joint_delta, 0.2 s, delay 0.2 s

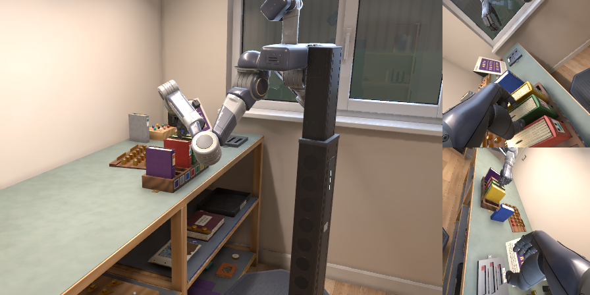R joints 80 64 -51 110 98 -98 -39, 386 -296 264, 14 0 -99, 46 88 7, 42, tips 15 18 124, 21 75 125, 4 75 125, -12 76 122, -28 78 109. L joints 76 52 -68 111 87 -92 -51, 387 222 161, 10 -2 -99, -22 98 -4, 14, tips 15 -27 124, 15 -67 126, 7 -45 63, -10 -43 56, -22 -41 51. Torso joints 626. Base. Camera -615 1542 590, 50 -82 -28, -85 -53 2

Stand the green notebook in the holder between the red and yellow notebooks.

R500500500500500500500501t500500500i500500500m500500500r500500500l500500500 L500500501500500501502506t501505500i500495500m500500500r500500500l500500500 B500500500
